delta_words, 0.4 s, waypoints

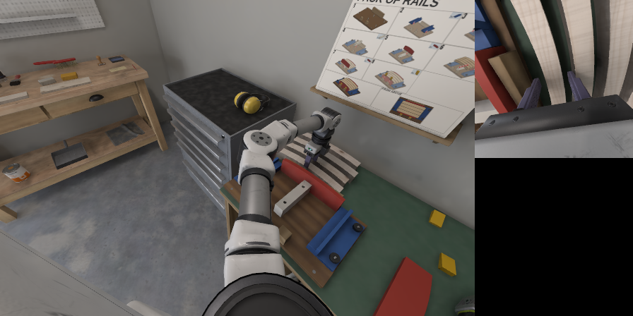R 326 593 572, 0 100 0, 77 0 64, 54. Base. Head 22 45. Camera 662, 0 71 71, 100 0 0

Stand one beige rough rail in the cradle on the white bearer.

R down 32 tipaway 0 B500500500 E500500
